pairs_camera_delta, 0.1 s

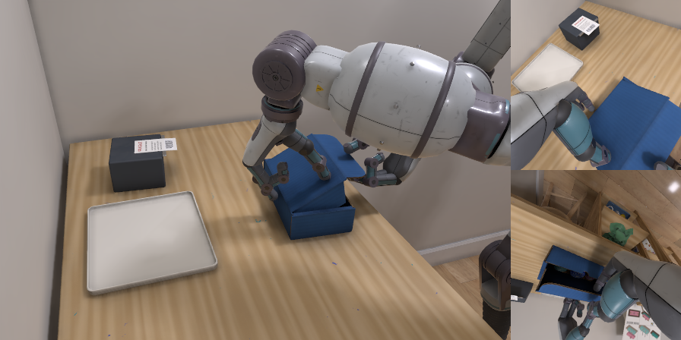R 187 -18 856, -95 6 -31, 0 98 20, 13, tips 21 34 153, 23 81 155, 9 54 93. L 75 24 825, 55 68 49, 83 -36 -43, 61, tips 22 -2 153, 22 -113 154, 8 -54 93. Base. Camera 1321, 1 -86 -50

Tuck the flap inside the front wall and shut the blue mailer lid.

R: position x=+1 y=+0 z=-2 rotation rx=+0.0 ry=+2.2 rz=+1.3 grip=-2 thumb thumb_x=+0 thumb_y=+2 thumb_z=+0 index index_x=+0 index_y=-2 index_z=+0 middle middle_x=+0 middle_y=+0 middle_z=+0 | L: position x=+0 y=+0 z=+0 rotation rx=+0.0 ry=-0.1 rz=+0.1 grip=-1 thumb thumb_x=+0 thumb_y=-1 thumb_z=+0 index index_x=+0 index_y=+0 index_z=+0 middle middle_x=+0 middle_y=+0 middle_z=+0 | base forward=+0 left=+0 turn_left=+0.0
